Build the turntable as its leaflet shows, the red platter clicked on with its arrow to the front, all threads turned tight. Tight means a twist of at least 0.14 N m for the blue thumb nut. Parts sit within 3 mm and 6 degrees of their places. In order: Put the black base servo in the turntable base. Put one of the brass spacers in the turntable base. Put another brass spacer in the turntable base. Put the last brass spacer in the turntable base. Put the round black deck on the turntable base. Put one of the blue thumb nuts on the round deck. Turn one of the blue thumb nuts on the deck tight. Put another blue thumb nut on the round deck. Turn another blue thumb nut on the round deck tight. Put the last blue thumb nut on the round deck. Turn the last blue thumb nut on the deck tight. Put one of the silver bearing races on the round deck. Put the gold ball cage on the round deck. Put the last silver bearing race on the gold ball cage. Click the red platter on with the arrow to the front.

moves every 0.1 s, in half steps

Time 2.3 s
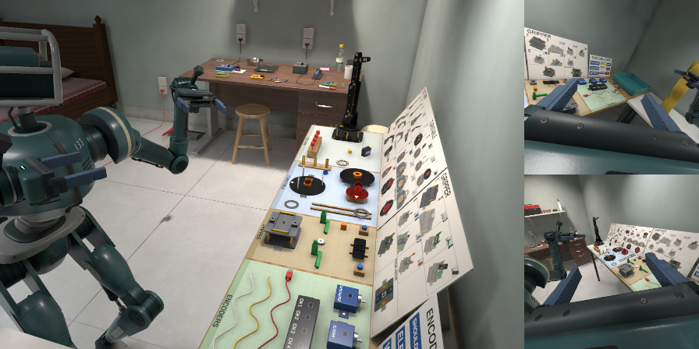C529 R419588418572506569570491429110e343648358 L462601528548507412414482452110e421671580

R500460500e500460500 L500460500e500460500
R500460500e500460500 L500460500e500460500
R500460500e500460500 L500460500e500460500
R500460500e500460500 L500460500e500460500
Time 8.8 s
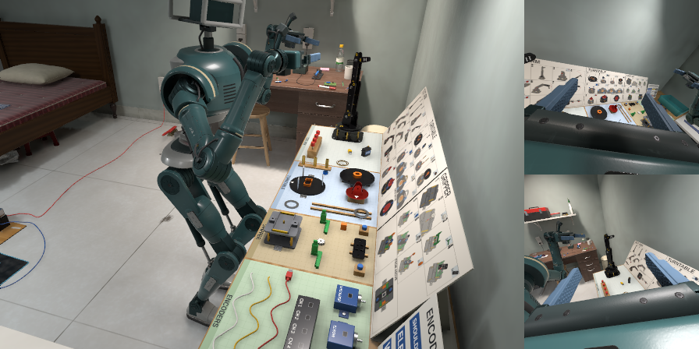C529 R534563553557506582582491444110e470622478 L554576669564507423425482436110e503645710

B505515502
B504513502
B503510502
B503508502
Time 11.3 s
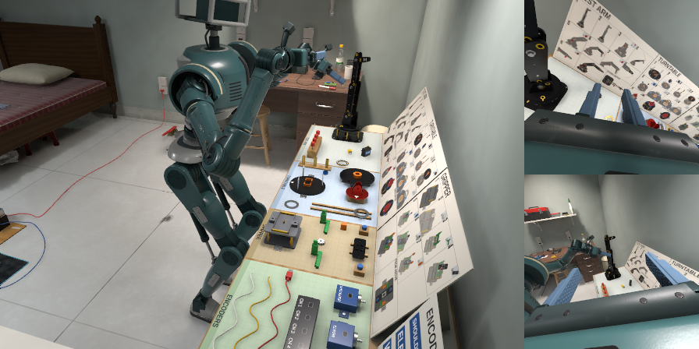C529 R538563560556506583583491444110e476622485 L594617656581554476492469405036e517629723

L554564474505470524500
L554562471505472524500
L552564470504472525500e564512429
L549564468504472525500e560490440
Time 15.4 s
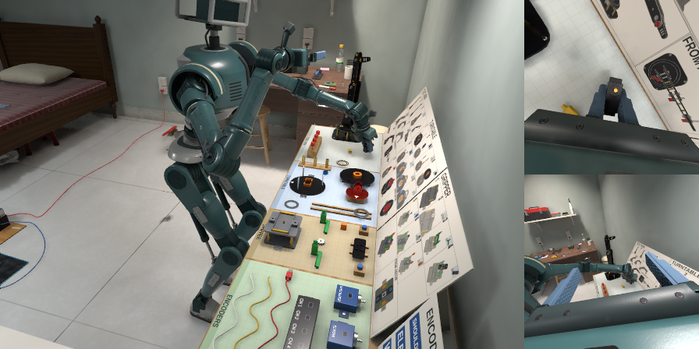C529 R538563560556506583583491445110e476622485 L625684638540590519544500410019e550629679

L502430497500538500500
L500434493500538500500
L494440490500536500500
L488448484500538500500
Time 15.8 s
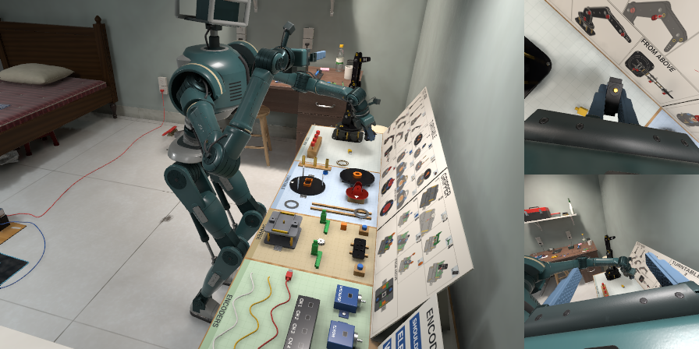C529 R538563560556506583583491445110e476622485 L625670636543590508517500402019e550623687

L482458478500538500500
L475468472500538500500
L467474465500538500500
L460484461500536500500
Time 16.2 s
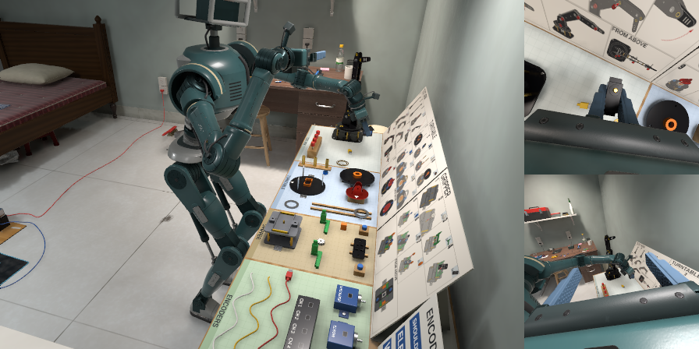C529 R538563560556506583583491445110e476622485 L618663629544590495488500401019e549620692

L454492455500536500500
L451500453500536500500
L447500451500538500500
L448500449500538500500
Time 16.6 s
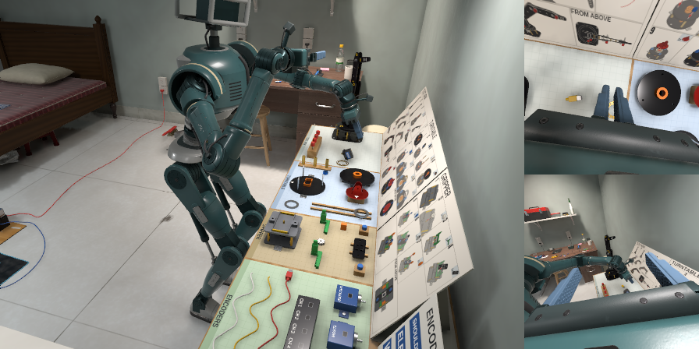C529 R538563560556506583583491445110e476622485 L607662619541590483460501408010e548621694

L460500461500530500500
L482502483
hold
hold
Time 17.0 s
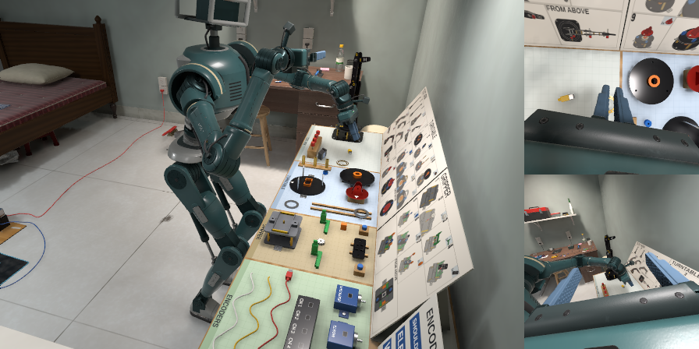C529 R539563560556506583583491445110e476622485 L603662615539590479452501412010e548621694

L500500500500500500500
hold
hold
L481502510500500500540
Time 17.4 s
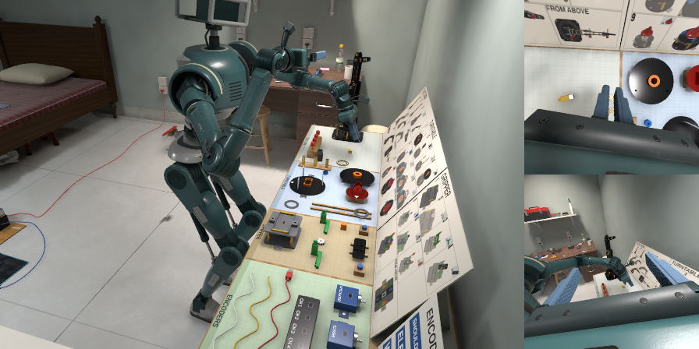C529 R539563560556506583583491445110e476622485 L603662615539590479452501412010e548621694

L457506522500500500540
L435510532500500500540
L422512538500500500540
L417512540500500500538
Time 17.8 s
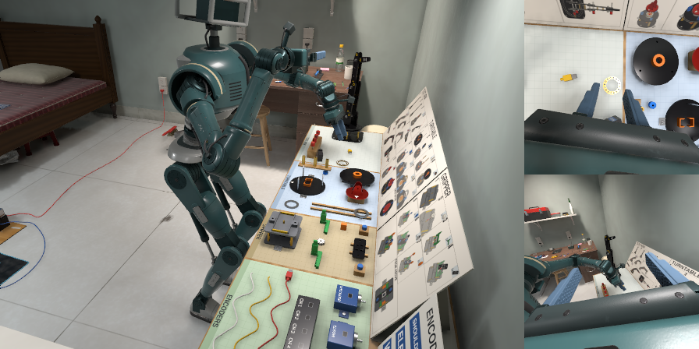C529 R538563560556506583583491445110e476622485 L588665623540589479452501412045e542622704

L423510537
L445508528
L464506518
L483504509
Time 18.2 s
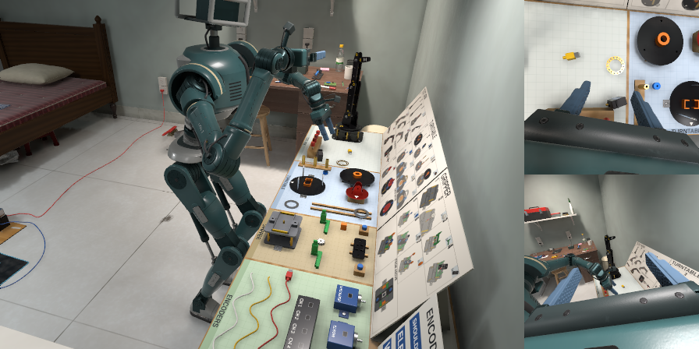C529 R538563560556506583583491445110e476622485 L577666628539589479452500412070e536621713

L495502501
hold
hold
L499502502501492503460
L499502502501484505500
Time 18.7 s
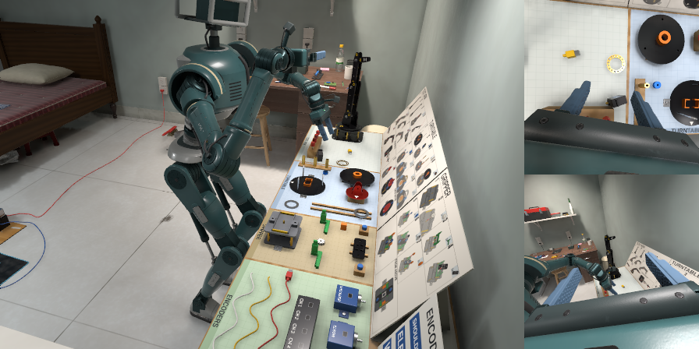C529 R538563560556506583583491445110e476622485 L576666628539590480454500411067e536621712

L499502502499476509500
L496504502498470511500
L496504502499466513500
L496504502499466513500
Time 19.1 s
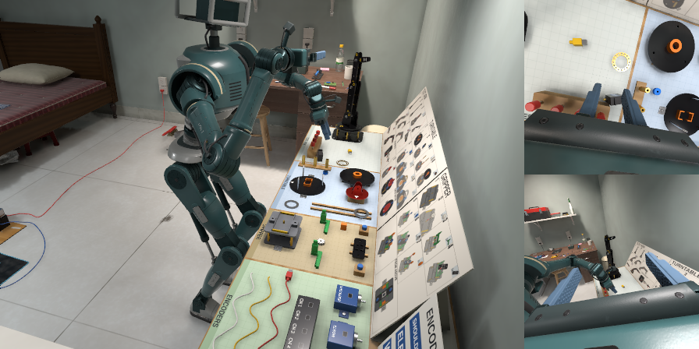C529 R538563560556506583583491445110e476622485 L576667629535593488474497403031e538623709

L495504501499466513500
L495504501499466513500
L495504501499466513500
L496504502500466512500e512502484
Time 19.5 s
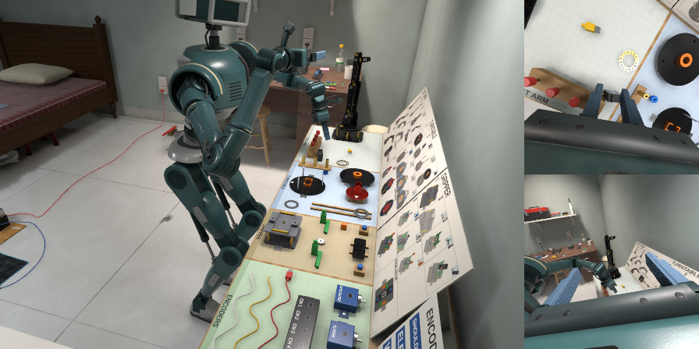C529 R538563560556506583583491445110e476622485 L575668629528596495501495400030e540625704

L495504501500466512500
L495504501499466513500
L495504501499466513500
L495504501499468513500
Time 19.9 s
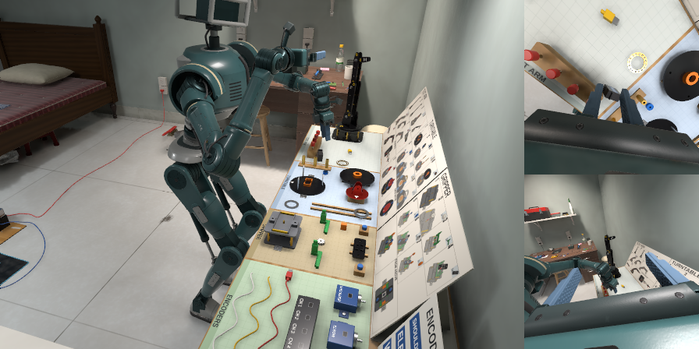C529 R538563560556506583583491445110e476622485 L574669630519598502527496404030e542626701

L495504501499468513500
L494504499500466512500
L494504499497466512500
L494504499494466510500
